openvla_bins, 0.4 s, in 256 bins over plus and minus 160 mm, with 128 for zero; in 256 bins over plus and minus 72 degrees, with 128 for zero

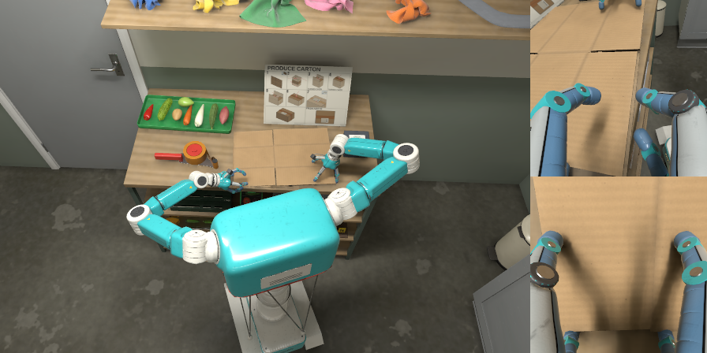R 282 -25 1941, -18 52 83, 68 -55 49, 126, tips 0 -73 123, 73 0 123, 0 73 123, -73 0 123. L -104 21 1876, 84 4 54, 50 33 -80, 104, tips 0 32 123, 32 0 123, 0 -86 113, -32 0 123. Base. Camera 1642, 0 -54 -84

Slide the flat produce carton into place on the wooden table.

133 132 125 128 125 124 239 128 128 128 128 128 128 128 128 128 128 128 128 136 146 117 128 125 125 207 128 128 128 128 128 128 128 128 128 128 128 128 128 128 128
